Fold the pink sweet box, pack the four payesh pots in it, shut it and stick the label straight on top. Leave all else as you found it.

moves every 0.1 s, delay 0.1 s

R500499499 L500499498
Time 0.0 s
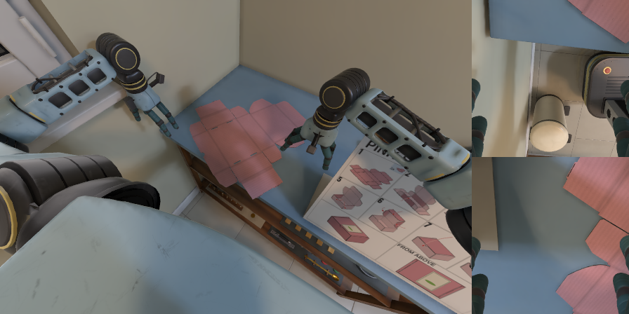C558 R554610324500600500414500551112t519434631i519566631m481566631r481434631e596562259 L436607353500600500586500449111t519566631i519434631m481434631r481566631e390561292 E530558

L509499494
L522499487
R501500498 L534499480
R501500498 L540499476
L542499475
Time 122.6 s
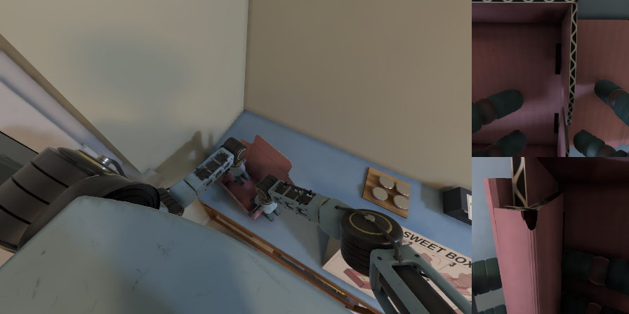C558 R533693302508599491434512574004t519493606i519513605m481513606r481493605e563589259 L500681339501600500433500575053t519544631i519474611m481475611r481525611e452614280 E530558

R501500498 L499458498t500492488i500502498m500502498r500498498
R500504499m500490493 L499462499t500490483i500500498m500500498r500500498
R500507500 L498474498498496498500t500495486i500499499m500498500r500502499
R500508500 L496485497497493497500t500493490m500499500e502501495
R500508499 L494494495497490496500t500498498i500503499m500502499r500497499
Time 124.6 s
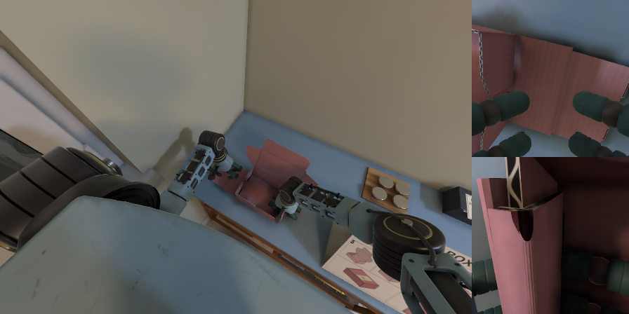C558 R555694303509599495416511553003t519493606i519512605m481512605r481493605e578587257 L493671335520598492410522538028t519523609i519478609m481478609r481522609e449615271 E530558

R537503499500487500500 L501513499
R532503499499489500500 L501513499
R523503499
R514503499500496500500
hold
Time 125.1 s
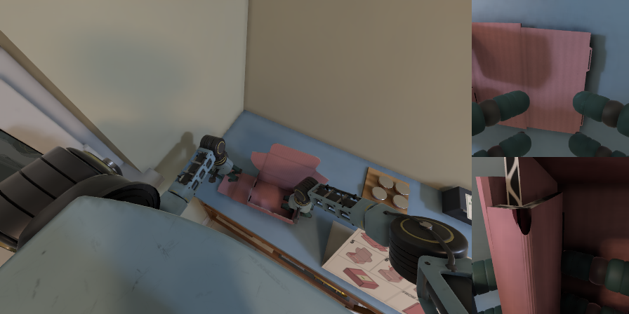C558 R567694303510599496409511540004t519493606i519512605m481512605r481493605e584586256 L493677335520598492410522538028t519523609i519478609m481478609r481522609e449615271 E530558

R503503498
hold
L501500499
hold
hold
L502500499
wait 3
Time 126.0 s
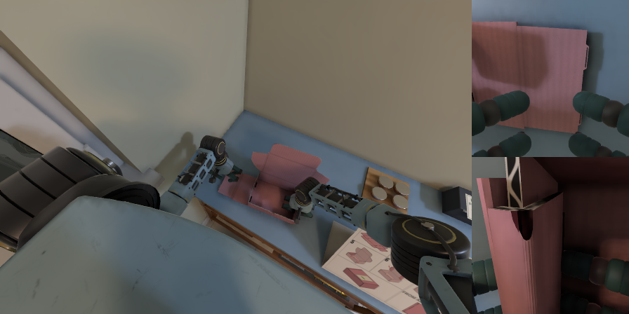C558 R568694303510599496408511539004t519493606i519512605m481512605r481493605e584585256 L493677335520598492410521538028t519523609i519478609m481478609r481522609e449615271 E530558

hold
L501500501 B500499500
R503503499 L502500502 B499498502
R503503500500501500500 L502499504500501500500 B498496504
R503503500500502500500 L503499505500502500500 B497495506
R503503501 L504499506 B496493507
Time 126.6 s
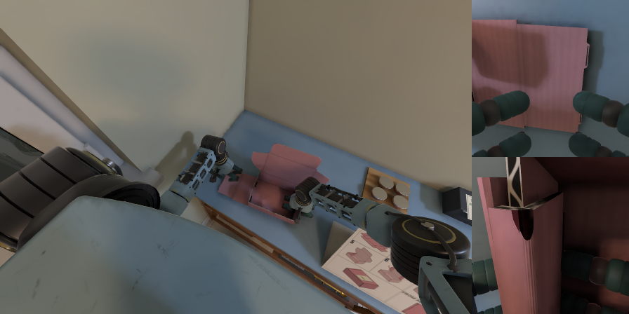C558 R568694303510599496409511539004t519493606i519512605m481512605r481493605e584585255 L493677336520598492410522538028t519523609i519478609m481478609r481522609e450615271 E530558

R503503501500502501500 L504500508500502501500 B495492509
R503503502500503501500 L505499510500503501500 B495491510
R503503502500503500500 L505499512500503500500 B494490512
R503503503500504500500 L506499513500503500500 B494489513
R503503503500504500500 L506499514500504500500 B493488514
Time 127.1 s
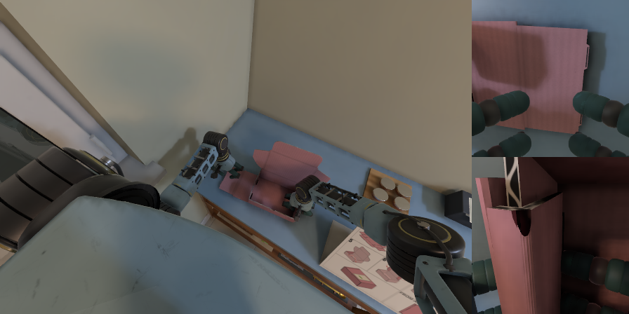C558 R569694305510599496410511542004t519493606i519512605m481512605r481493605e583586256 L495677340519598491411521541028t519523609i519478609m481478609r481522609e451615276 E530558

R503503503500504500500 L507499515501504500500 B493487514
R503503503500504500500 L508499516501504500500 B493486515
R503503504500504500500 L509499516501504500500 B492486516
R504503504500504501500 L509499517500504500500e512495520 B492486516
R504503504500504500500 L508499517500504500500 B492486516
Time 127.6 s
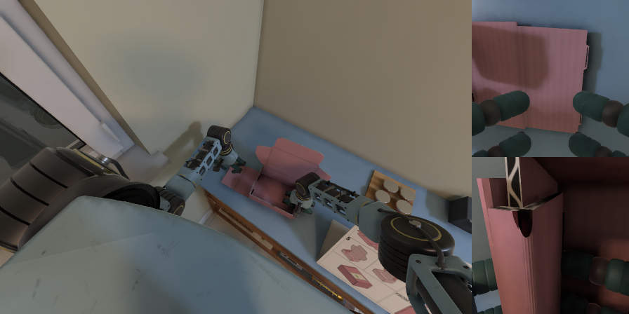C558 R569694308510599495412511547004t519493606i519512605m481512605r481493605e580587256 L497677346519598490414521546028t519523609i519478609m481478609r481522609e454613283 E530558

R503503504500504500500 L509499517500504500500 B492486516
R503503504500505500500 L509499517500504500500 B492486516
R503503504500505500500 L509499516501504500500 B493486515
R503503503500504500500 L509499516501504500500 B493487514
R504503503500504500500 L509499515500504500500 B493488514
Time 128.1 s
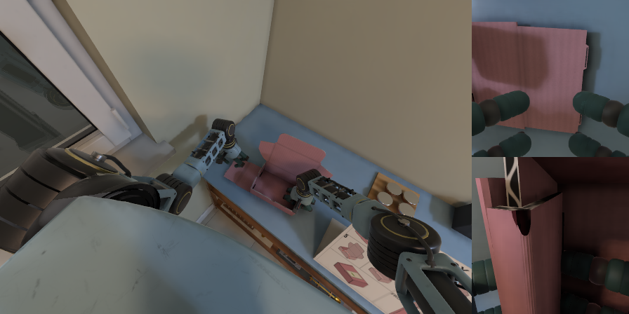C558 R570694311510599494415511552004t519492606i519512605m481512605r481493605e576588258 L501677354518598488417522551028t519523609i519478609m481478609r481522609e458611292 E530558

R504503503500504500500 L508499514500504500500 B493488513
R503503502 L508499512500503500500 B494489512
R503503501500503501500 L508499511501503500500 B495491511
R503503500500503501500 L507499510 B496492509
R503503500 L505500508500502500500 B496493508
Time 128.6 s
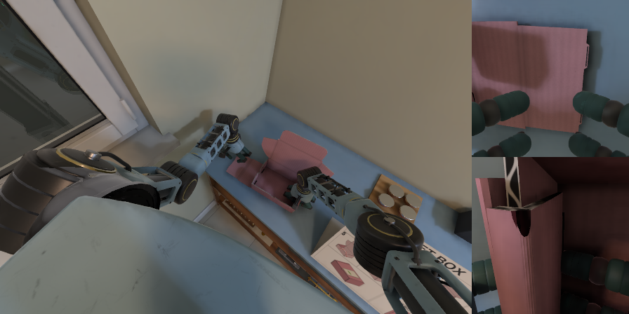C558 R571694313509599494418511556004t519493606i519512605m481512605r481493605e570589259 L504677359518598487419522555028t519523609i519478609m481478609r481522609e462607298 E530558

R503503500500502500500 L505499507500502500500 B497494506
R503503499500502500500 L504499505 B498496505
B499498503
Re489502500 L502500502
L502500501
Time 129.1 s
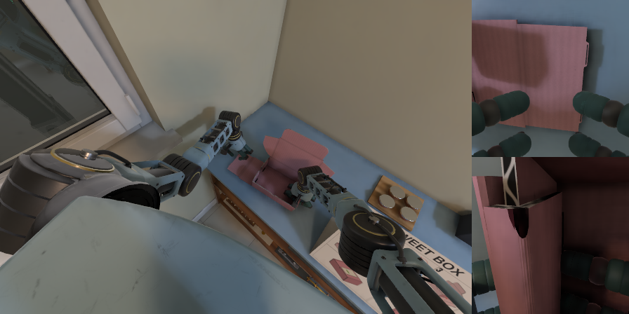C558 R572694315509599494419511558003t519492606i519512605m481512605r481493605e564590260 L506677363518598487421522557028t519523609i519478609m481478609r481522609e464604303 E530558

hold
hold
hold
hold
R501500500500500500500e512499500 L501499500
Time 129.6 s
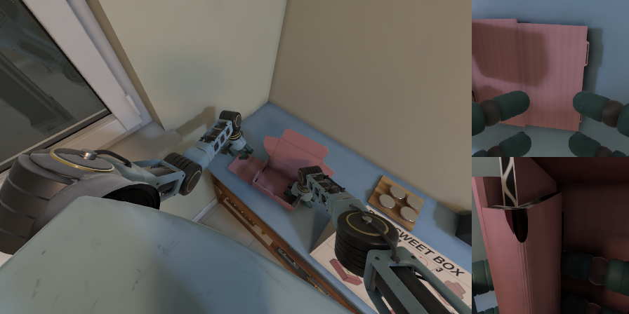C558 R572694315509599494420511558003t519492606i519512605m481512605r481493605e562590260 L506677363518598487421522557028t519523609i519478609m481478609r481522609e465604304 E530558

Re526498501 Le499505499
Re536498501 Le498511498
R501500498e538500501 Le497517497
Re535502501 Le497521497
Re529504501 Le497522498
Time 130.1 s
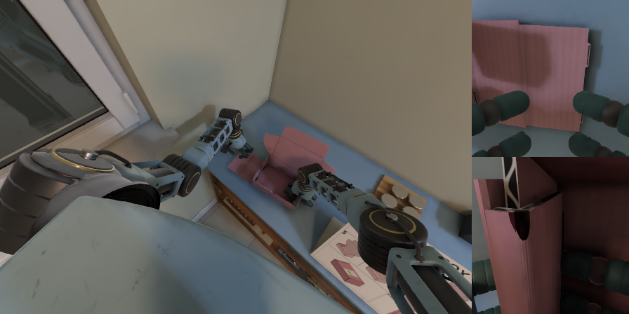C558 R572691315510599494420511558003t519492606i519512605m481512605r481493605e571587260 L506674363517598487421522557028t519523609i519478609m481478609r481522609e463605302 E530558

Re523505500 Le498521499
R500501497e516505500 L500500499e499516500
Re510505500 Le500510501
hold
hold
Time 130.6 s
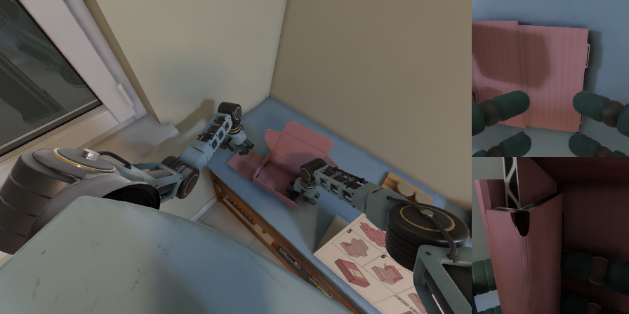C558 R571684315510599494420511558004t519492606i519512605m481512605r481493605e581581260 L506667362517598487421522557028t519523609i519478609m481478609r481522609e462605301 E530558

hold
hold
R500499497t500504498i500494497m500494496r500507496 L498508500
R500497497t500502499i500497499m500496498r500504498 L497516502
R500495498t500501499i500498499m500498499r500503498 L496522504
R501494498t500501499i500499499m500499499r500502499 L495523505501500501500
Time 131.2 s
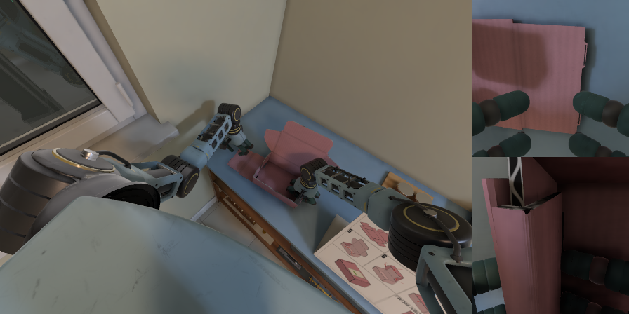C558 R571683315509599494420511558005t519492607i519513606m481513606r481492606e582580260 L505669363517598487421522557028t519523609i519478609m481478609r481522609e462605301 E530558

Ri500500499m500500499r500501499 L495523504
R500497499t500501500 L496521503
R499500499i500501500r500500499 L497519501
R499503499t500500501m500500499r500499500 L498516500
R500504498m500501500 L499514499
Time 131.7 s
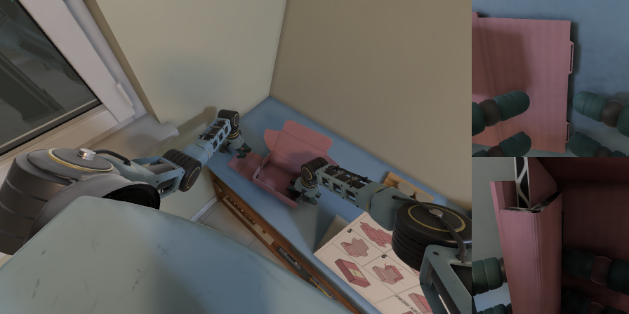C558 R571682315509599494420511558007t519491607i519514606m481514607r481491606e583579260 L503678365517598487421521557028t519523609i519478609m481478609r481522609e464603305 E530558

R500505498t500502500i500498500m500499500r500502500 L499512499
R500505498t500502499i500498500 L500508499
R500505498
hold
Lr500501500
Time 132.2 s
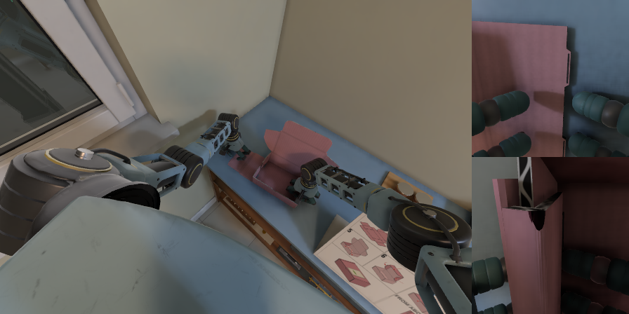C558 R572683315509599494420511558006t519492608i519514607m481514607r481492607e582581260 L503682366517598488421521557028t519523609i519478609m481478609r481522609e465601307 E530558

Rm500499501
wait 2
R500509498t500504498i500496498m500496498r500505497 L502501496t500500501r500501501
R500513498t500507495i500491494m500491494r500510493 L504501493
R500513498t500509494i500488492m500488492r500513491 L506501491r500501501
R500513498t500508494 L508501492r500501501
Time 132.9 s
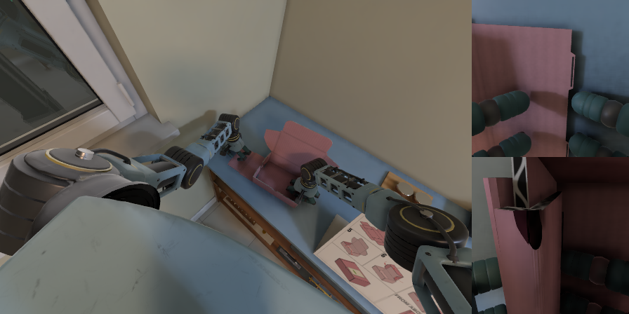C558 R572684316509599494420511558004t519492607i519512605m481512606r481492606e581581261 L504682365517598488421520557028t519522609i519478609m481478609r481522609e466601307 E530558

L509501494t500501501
L508501495
L508499496499500499500
L507496497498500498500t500498500
L506492497498500497500t500496499r500498499
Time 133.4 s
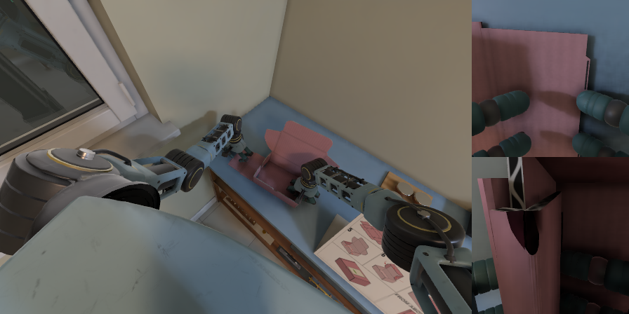C558 R573684316509599494420511559003t519493607i519512605m481512605r481493606e581582261 L506682364517598488421520558032t519526611i519478609m481478609r481525610e467602306 E530558

L506488497497500497500r500496499
L507485496497500496500t500493497
L509482495496500496500r500495498
L512481493495500494500t500492496r500494498
L514481491493500492500t500492496r500494498
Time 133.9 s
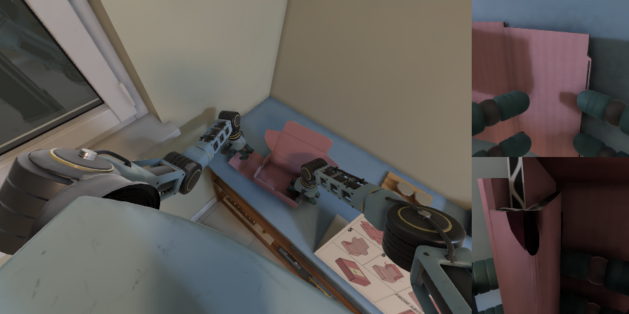C558 R573684316509599494420511559003t519492607i519512605m481512605r481493606e582582261 L508676363522597485422526557031t519526611i519478609m481478609r481526610e465604305 E530558

L517482490493500491500t500492496r500493498
L517485489493500492500
L511489494t500493498
L501494501497500498500r500497501
L489506509r500499503
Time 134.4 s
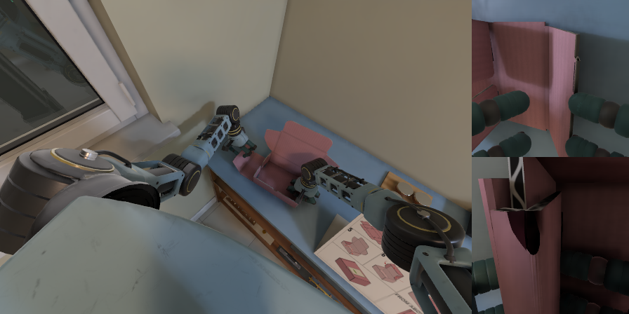C558 R573684316509599494420511559003t519492607i519512605m481512605r481493606e581582261 L511668361530593479425537555025t519519607i519478609m481478609r481519606e465604304 E530558

L481519515t500499500r500501503
L483533514t500501500r500503503
L488540510r500504503
L495531505t500502501r500504502
L498518503t500503501r500503500
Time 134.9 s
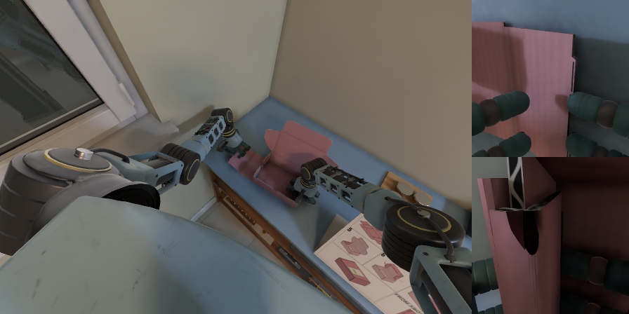C558 R572684316509599494420511559003t519492607i519512605m481512605r481493606e581582261 L505676365531592478425538554024t519519607i519478609m481478609r481520609e464600310 E530558

Lt500504501
Lt500503501
hold
hold
L502504500505500507500
L503506500509500512500
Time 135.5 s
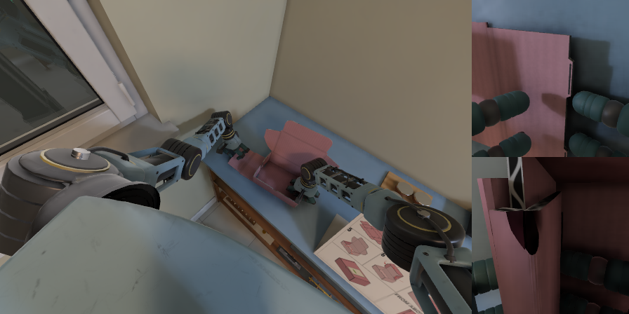C558 R572684316509599494420511559003t519492607i519512605m481512605r481493606e581582261 L504681365531593478425538554028t519523609i519478609m481478609r481522609e465598312 E530558

L506506498509500513500
L509503496507500510500
L508498496
L507492497
L506487498500500500500
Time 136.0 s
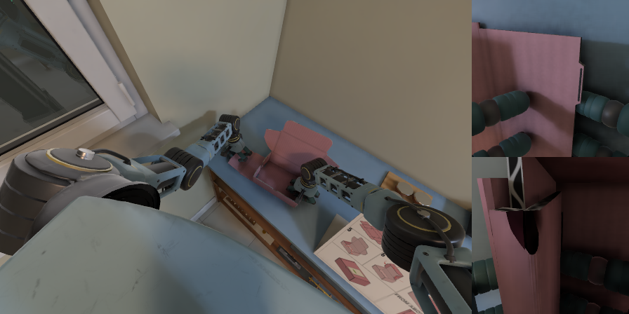C558 R572684316509599494420511559003t519493607i519512605m481512605r481493606e581582261 L506682364517598488421521557028t519523609i519478609m481478609r481523609e466602307 E530558

L506484497499500499500
L508482496498500498500
L511481494498500497500
L513482493497500496500
L514483492497500496500e505503493
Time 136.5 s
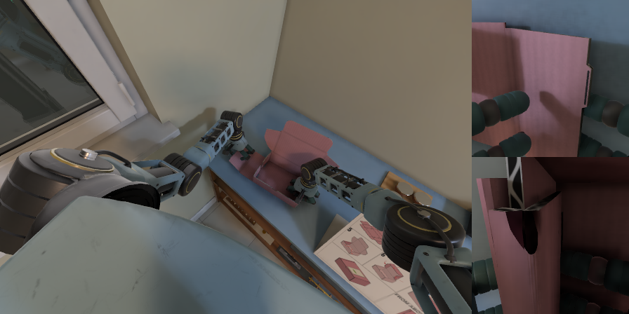C558 R572684316509599494420511559003t519493607i519512605m481512605r481493606e581582261 L508675362519597487421523557028t519523609i519478609m481478609r481523609e465604304 E530558

L510489494497500497500
L506494497
hold
Lt500499500r500499500
hold
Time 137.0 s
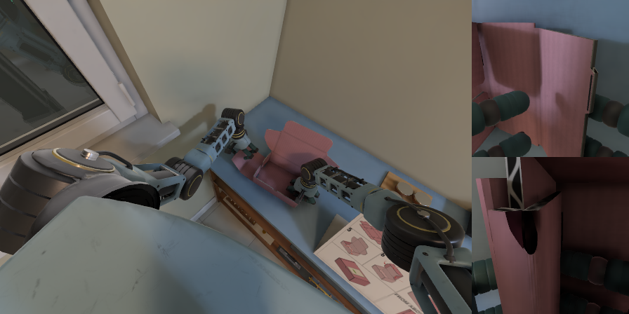C558 R572684316509599495420510559003t519492607i519512605m481512605r481493606e581582261 L512670360523596484422528556029t519523609i519478609m481478609r481523609e466605302 E530558

hold
hold
hold
L501502503
hold
L502502503
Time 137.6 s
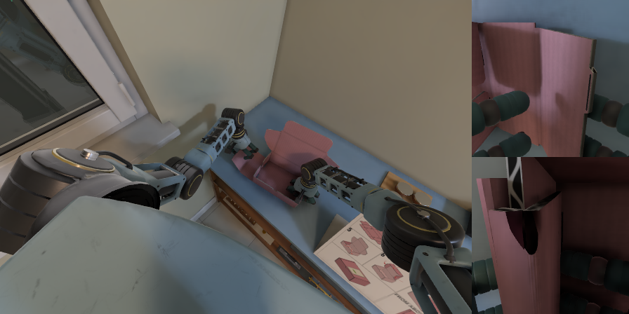C558 R572684316509599495420510559003t519493607i519512605m481512605r481493606e581582261 L512670360523596484422528556028t519522609i519478609m481478609r481523609e466605302 E530558

L502502502r500499499
hold
hold
hold
L503492500495500494500
L506484498491500488500
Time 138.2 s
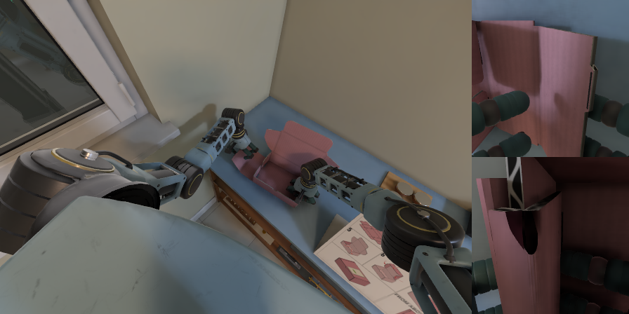C558 R572684317509599495420510559003t519493607i519512605m481512605r481493606e581582261 L512671360523596484422528556028t519522609i519478609m481478609r481522609e466605302 E530558

L507479498488501483500
R500512497 L509478497488501483500
L512476494490501486500
L517475490492500491500
L523474485494500494500
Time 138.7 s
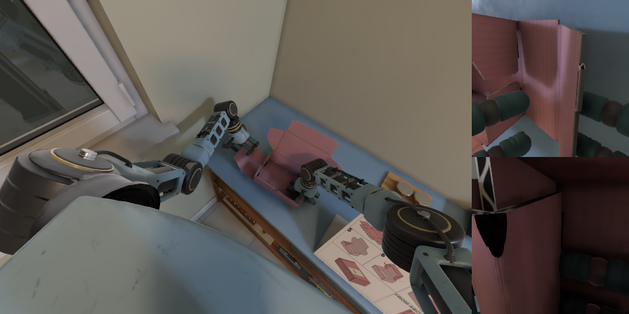C558 R572684316509599495420510559002t519492606i519511603m481511604r481492606e581582261 L515661358542586471431551551028t519522609i519478609m481478609r481522609e465604304 E530558

L528474481496500495500r500500501
L532476478t500501500
L535480476
L538486474
L540492472
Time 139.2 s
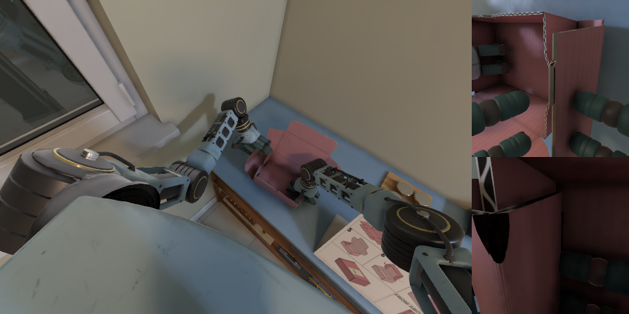C558 R572684316509599494420511559002t519492606i519511603m481511604r481492606e581582261 L527651349546582467433557549029t519523609i519478609m481478609r481523609e469606299 E530558

L542499471t500499500
L541504472e520501483
L535508476500500501500
L527511482502500503500
L520516487503500505500
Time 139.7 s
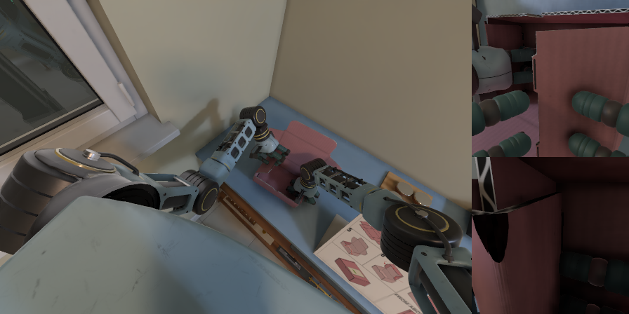C558 R572684316510599494420511559002t519492606i519511603m481511604r481492606e580582261 L542651338546583467433556549028t519522609i519478609m481478609r481522609e476607292 E530558

L515516490504500505500
L508501495503500504500
L501481500
L491463508
L481456515t500501500r500501500
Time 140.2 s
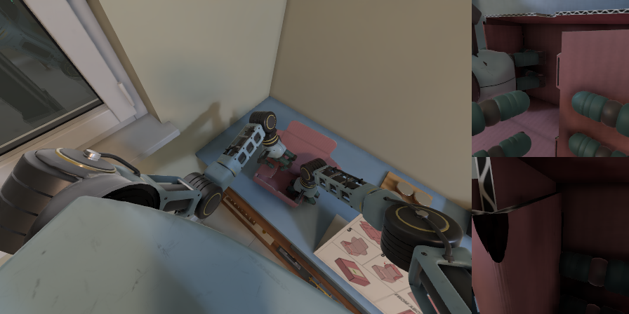C558 R572684316510599494420511559002t519492606i519511603m481511604r481492606e580582261 L546651335541586471430550551028t519522609i519478609m481478609r481522609e479606290 E530558

L467464525498500498500
L455476534497501496500
L447489540496501495500e480497524
L443498542495500495500t500499500e478495526
L444507542496500496500
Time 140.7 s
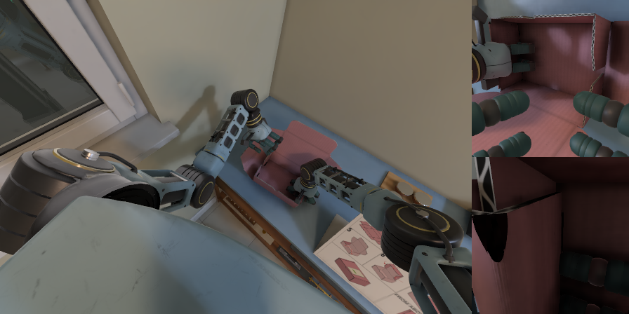C558 R572684316510599494420511559002t519492606i519511603m481511604r481492606e580582261 L530640347544584468432555550029t519523609i519478609m481478609r481523609e474606296 E530558

L446515540497500497500
L455529534
L465540526500500499500
L479534516
hold
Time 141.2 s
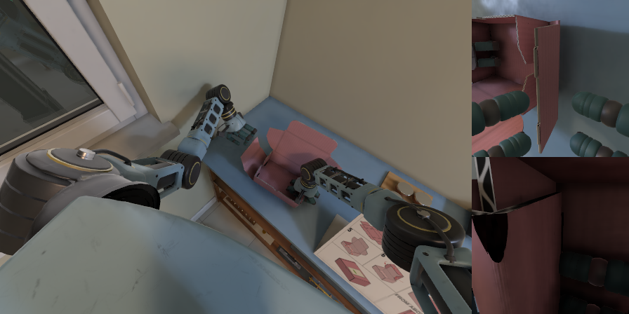C558 R572684316510599494420511559002t519492606i519511603m481511604r481492606e581582261 L511649361548581465435559548028t519522609i519478609m481478609r481523609e465602306 E530558

Lr500499500
hold
hold
hold
R500511497498500499500 L501512500
R501511497497500497500 L501523501500500501500
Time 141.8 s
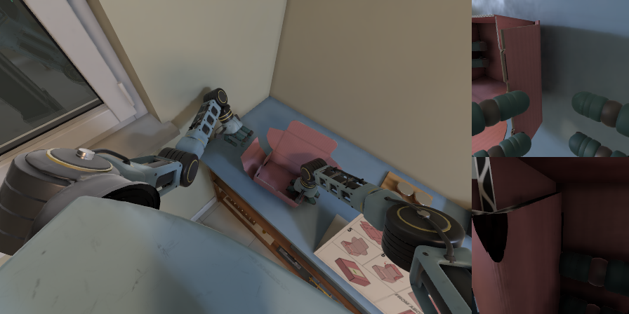C558 R572684316510599494420511559002t519492606i519511603m481511604r481492606e581582261 L509652362548581466435559548028t519522609i519478609m481478609r481522609e463602308 E530558

R501511497496500495500 L500532501500499502500
R501511497495500494500 L502533500
L513525492
L525515483
L533506478
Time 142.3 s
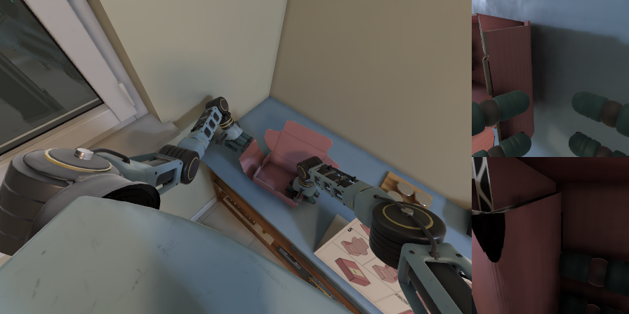C558 R573684316516598490421519558002t519492606i519511603m481511603r481492605e576583263 L510662361547581466434558547028t519522609i519478609m481478609r481522609e464601309 E530558

Ri500491496m500491496r500512492 L535501477
L533498479
L530499481
L521499487
L512500493500500500500
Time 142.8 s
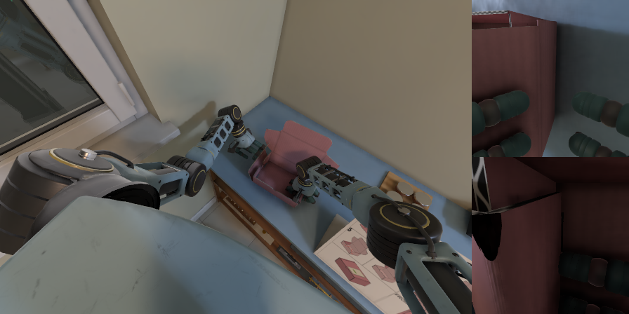C558 R573684316516598490421519558002t519492606i519511603m481511603r481492605e575583263 L523663353547582466433557548028t519522609i519478609m481478609r481522609e469604302 E530558

hold
hold
hold
L508503496i500499500
L514505492
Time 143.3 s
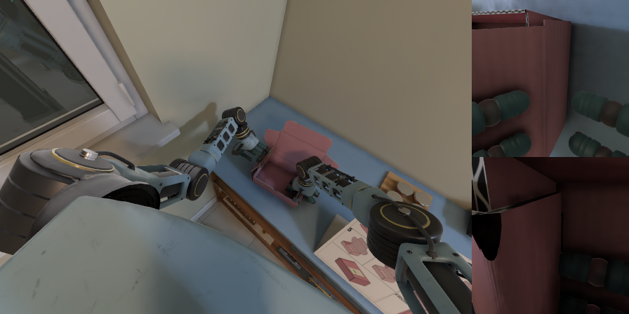C558 R573684316516598490421519558002t519492606i519511603m481511603r481492605e575583263 L526663350547582467433557548028t519522609i519478609m481478609r481522609e470605301 E530558

L517510489
L516514490500500501500
L514516492501500502500
L512516493503500505500m500499501
L510517495507500510500e509502490
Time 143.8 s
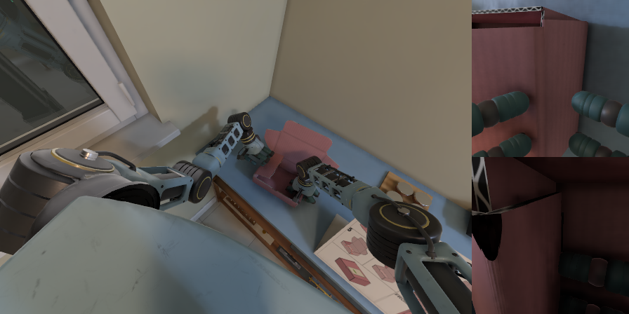C558 R573684316516598490421519558002t519492606i519511603m481511603r481492605e575583263 L531666347546582467433557548028t519522609i519478608m481478608r481522609e472605299 E530558

R501510497 L508518496511500517500i500499502m500499502
L505518498516500523500
L502519500519500528500m500500502
L500520501521500529500
L500517502521500529500i500501501
